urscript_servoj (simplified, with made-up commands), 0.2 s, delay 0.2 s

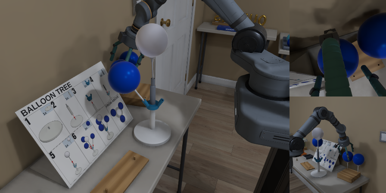R joints 60 -51 40 93 6 29 -43, 658 -190 971, 40 4 -92, 25 -96 7, 127. Torso joints 796. Base. Camera 247 729 1440, 26 -81 -53, -95 -30 -1
servoj([1.0468, -0.8859, 0.6945, 1.6157, 0.1069, 0.5091, -0.7565])
rq_move(2)
set_torso([0.796])
set_base([0.000, 0.000, 0.0000])

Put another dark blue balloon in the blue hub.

servoj([1.0387, -0.8816, 0.7597, 1.5882, 0.1380, 0.4602, -0.7617])
